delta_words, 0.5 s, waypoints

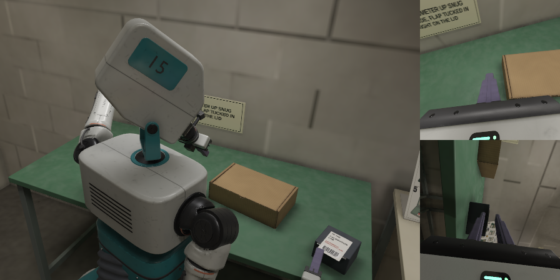R 386 823 798, 45 -1 89, 0 -100 -1, 29. L 18 721 1249, 35 74 57, 86 0 -52, 0. Camera 901, 2 47 88, 100 -5 0

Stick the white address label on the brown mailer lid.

R right 16 down 6 near 6 cw 14 L down 1 away 1 tipaway 1
